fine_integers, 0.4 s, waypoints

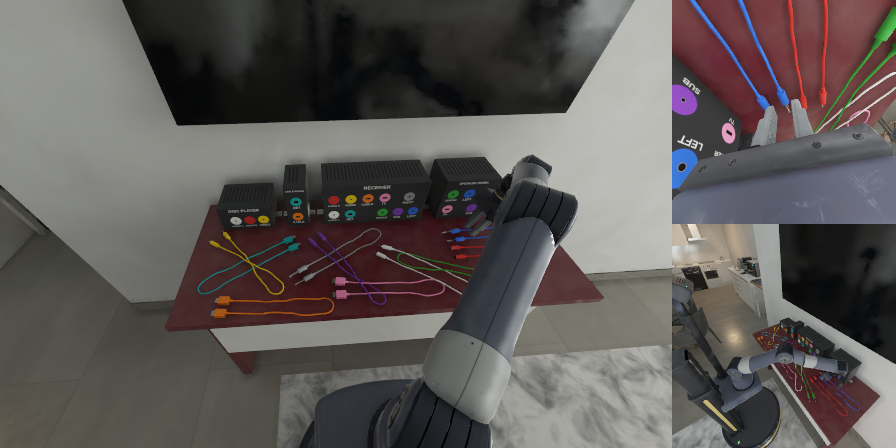R 558 -336 58, 0 38 -93, -100 0 0, 24. Base. Head -6 46. Camera 22 144 676, 69 -7 -72, -10 -100 0
55839,-33584,5808,-20144,20036,3917,2354,0,0,0,-995,7982

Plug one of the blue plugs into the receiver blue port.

55971,-32254,3790,-20631,19681,4074,2354,1,-3,4,-991,7984
